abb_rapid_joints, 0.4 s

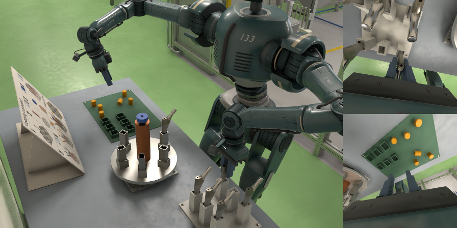R joints 98 74 -105 95 -76 94 -133, 387 -404 183, -26 14 -96, -45 -89 -1, 32. L joints 105 58 -126 133 -101 67 -111, 320 220 120, 1 -1 -100, -11 -99 0, 17. Torso joints 456. Base. Camera 945 751 895, -50 -65 -57, -80 60 1
T_ROB_R: MoveAbsJ [98.1,73.5,-105.3,95.0,-75.6,93.6,-132.8], vmax, fine, tool0;
T_ROB_R: g_MoveTo 32.4;
T_ROB_L: MoveAbsJ [104.6,57.8,-125.7,133.0,-101.3,67.3,-111.0], vmax, fine, tool0;
T_ROB_L: g_MoveTo 16.8;
Set_torso [456.2];
Set_base [0.0,0.0,0.0];

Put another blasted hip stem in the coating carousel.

T_ROB_L: MoveAbsJ [105.3,58.0,-125.4,133.3,-100.5,67.8,-111.2], vmax, fine, tool0;
T_ROB_L: g_MoveTo 0.0;
Set_base [-0.2,0.0,0.0];
